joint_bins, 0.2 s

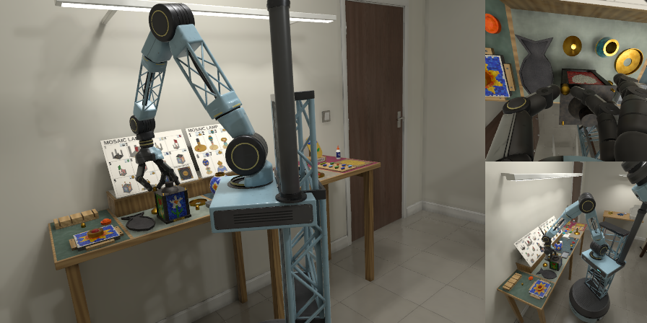R joints 6 21 -29 124 13 39 100, 494 -272 152, -3 -2 -100, -80 -60 4, 18, tips 0 -23 175, 30 94 176, 0 18 177, -30 95 176. Torso joints 521. Base. Camera 20 1085 502, 5 -98 -20, -100 -4 -9

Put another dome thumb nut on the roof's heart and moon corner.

128 128 128 128 128 128 128 36 128 128 129 128 140 120 128 129 128 128 140 120 128 128 128 128
